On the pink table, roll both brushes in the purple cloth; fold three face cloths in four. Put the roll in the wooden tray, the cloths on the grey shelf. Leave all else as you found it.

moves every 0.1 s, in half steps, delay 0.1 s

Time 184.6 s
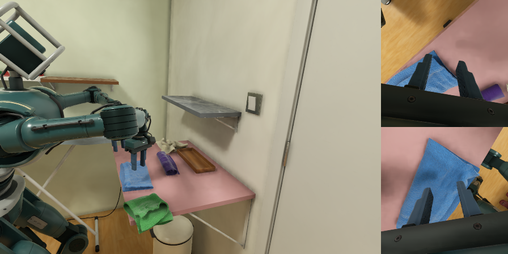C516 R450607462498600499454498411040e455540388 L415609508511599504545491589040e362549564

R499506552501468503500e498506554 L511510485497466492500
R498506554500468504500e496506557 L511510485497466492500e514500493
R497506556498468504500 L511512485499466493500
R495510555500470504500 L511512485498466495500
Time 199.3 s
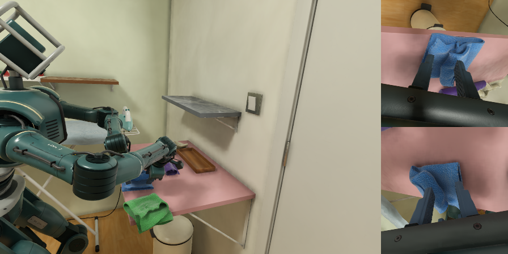C516 R461614452465581547520556419034e449564358 L442614448502585552459453578034e409563487

R500500500500500500506 L500500500498500499507
R498498504495500498500 L499498502495500498500
R496496509487500494518 L500498504491502496517e503490523
R493494515480498491500 L499498508485504493500e503476543
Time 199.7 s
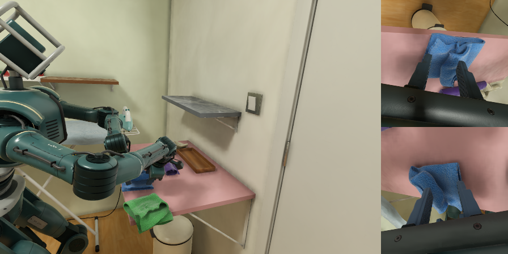C516 R461614453466583545521553418045e450563360 L442614448503587550458456579045e409562490

R493494516476496489518e517478545 L498498510482504492517e502472549
R492496518473494488500e519470555 L497498512480504491500e497472551
R494498519473496488517 L497500512480506491518e497470556
R493506516474496488500 L497504512480506491500e494488552
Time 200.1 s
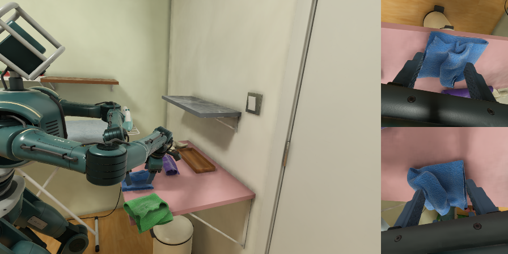C516 R459613456472592528527535410071e454558370 L441614451511592538459470586071e409556501

R495504515474496488517 L499504513479506493518e492498556
R494506517476496489500 L497506512479506493500e488506556
R495508515476496489511 L497506512482504492511e488508552
R497508512480496491500 L498506510485504493500e489510539
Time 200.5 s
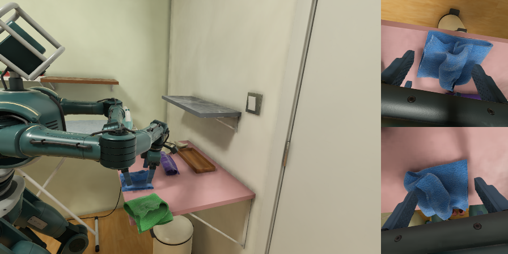C516 R458614460479597509532516406097e456555382 L440615453518596523462486591098e407556513

R499508508485498493500 L499504506491504496500
L498502504495502498500
R497502501 L499502502
hold
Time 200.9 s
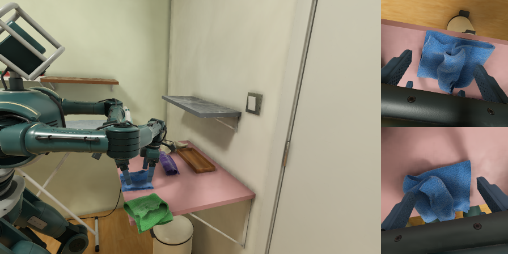C516 R458615461483599500533506406099e456554387 L440616455521596516463493593100e406557517

R500500500
hold
R500504500 L500504500
R497508501500498500503 L498508499500500500503
R496514500 L498514499
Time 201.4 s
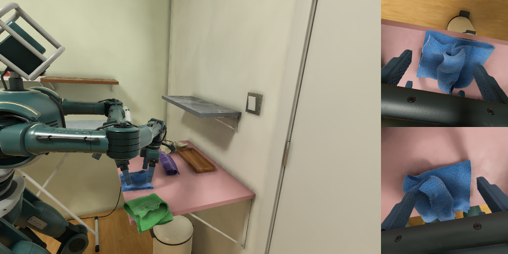C516 R458616461483599501533506406099e456554387 L440617455521596516463493593100e406558517

R496516500 L497516501
R496516500 L499516502
R497516501 L500518500
R500520500 L500520500
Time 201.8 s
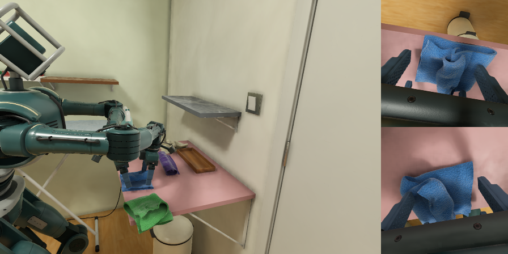C516 R457619462483599500534506406102e456556387 L440620455521596516463493593103e406560517

R500522500500500500497 L500520500500500500497
R500516500 L500516500
R501510498500500500487 L501510498500500500486
R503506493 L503504493
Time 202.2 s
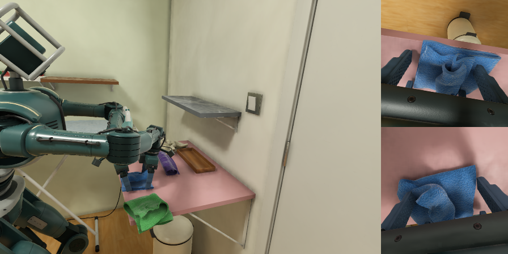C516 R457622462483599501534507406095e456558387 L440624455521596516463493593096e406562516

R506504487497502501490 L506500487500500500482
R508504482497502501490e499494487 L507500485
R509504480498500499490 L507500484500500500490
R508504482498500499490 L507500484500500500490
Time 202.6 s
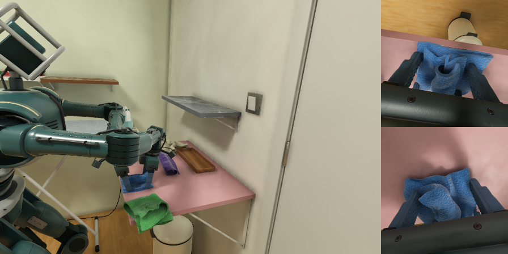C516 R458622459483599501533507406073e456557385 L441624452521596516463492593069e407562513

R507504484498500499490 L508500486500500500490
R509502484498500499490 L507498485500500500490
R510502483497500501490 L507498485500500500490
R508504482497500501490 L507500485498500499490
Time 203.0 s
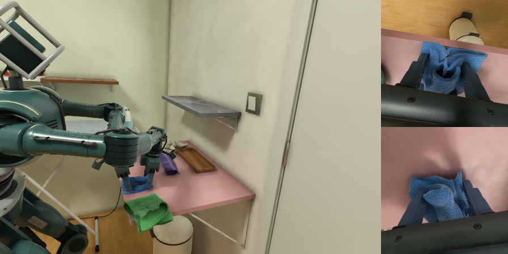C516 R460622456483599501534507406053e456557382 L442624449521596517463492592049e407562510

R507504484498500499490 L507500485498500499490
R506502487498500499490 L507498490500500500490
R505502489498500499490 L505498494499500502490
R503502493500500500490 L502500495
